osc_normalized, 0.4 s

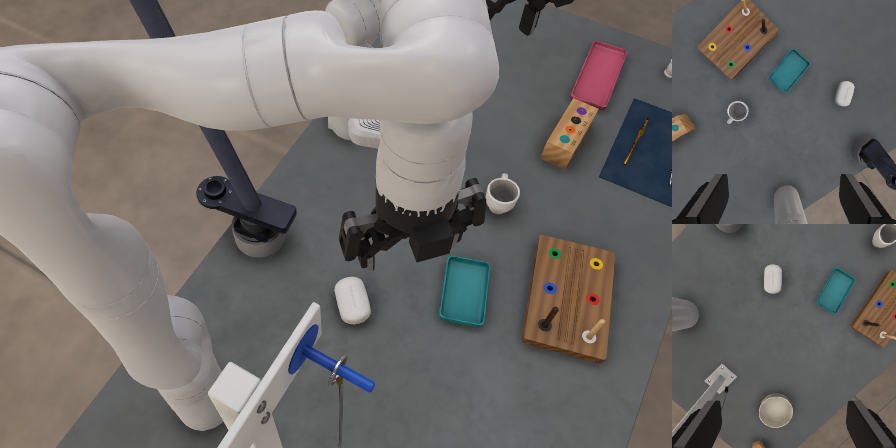R 327 -187 471, 1 8 -100, 78 62 6, 85. L 331 176 477, 3 -15 -99, -64 -76 10, 78. Camera 391 -533 1069, -21 49 -85, 92 39 -1

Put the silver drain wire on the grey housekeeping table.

[-0.181, -0.065, 0.000, 0.000, 0.000, 0.001, -1.00, -0.009, -0.536, 0.155, -0.215, -0.140, -0.197, -0.59]
